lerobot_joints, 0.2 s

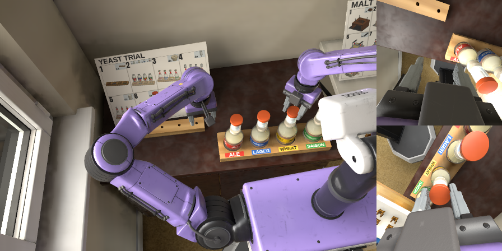R joints 144 22 41 115 -18 -65 -61, 403 -76 232, -11 13 -99, 76 65 0, 40. L joints 143 47 38 118 -39 -82 73, 440 219 230, 0 0 -100, 0 -100 0, 60. Torso joints 746. Base. Camera -94 246 1193, 47 2 -88, -16 -98 -11
{"right_j1.pos": 144.1, "right_j2.pos": 22.5, "right_j3.pos": 41.2, "right_j4.pos": 115.0, "right_j5.pos": -17.6, "right_j6.pos": -65.2, "right_j7.pos": -61.5, "right_grip.pos": 43, "left_j1.pos": 143.3, "left_j2.pos": 46.9, "left_j3.pos": 38.1, "left_j4.pos": 117.9, "left_j5.pos": -39.0, "left_j6.pos": -82.0, "left_j7.pos": 73.5, "left_grip.pos": 64, "t1.pos": 745.8, "forward.pos": 0.0, "left.pos": 0.0, "turn_left.pos": 0.0}

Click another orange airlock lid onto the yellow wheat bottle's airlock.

{"right_j1.pos": 144.7, "right_j2.pos": 22.7, "right_j3.pos": 41.4, "right_j4.pos": 115.0, "right_j5.pos": -17.1, "right_j6.pos": -65.8, "right_j7.pos": -61.3, "right_grip.pos": 33, "left_j1.pos": 143.5, "left_j2.pos": 47.0, "left_j3.pos": 38.1, "left_j4.pos": 118.0, "left_j5.pos": -39.0, "left_j6.pos": -82.1, "left_j7.pos": 73.6, "left_grip.pos": 64, "t1.pos": 745.8, "forward.pos": 0.0, "left.pos": 0.0, "turn_left.pos": 0.0}
